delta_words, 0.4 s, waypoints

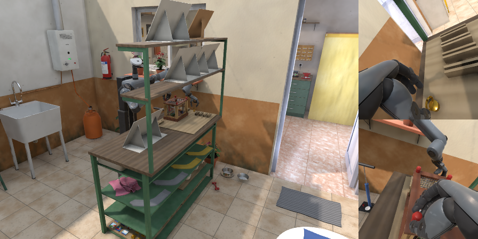R -149 711 2446, -25 94 24, 69 0 73, 13, tips 17 32 123, 25 63 124, 6 62 124, -14 42 56. L 184 871 2714, 0 100 0, -100 0 1, 40, tips 17 -18 124, 26 -75 124, 6 -75 124, -13 -41 66. Base. Camera 1857, 0 36 93, 100 0 0

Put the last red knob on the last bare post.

R left 2 down 7 tipaway 3 tipright 2 close 13t501509498i499494498m500496499r500500500 L right 0t500500500i500501500r500500500 B500500500
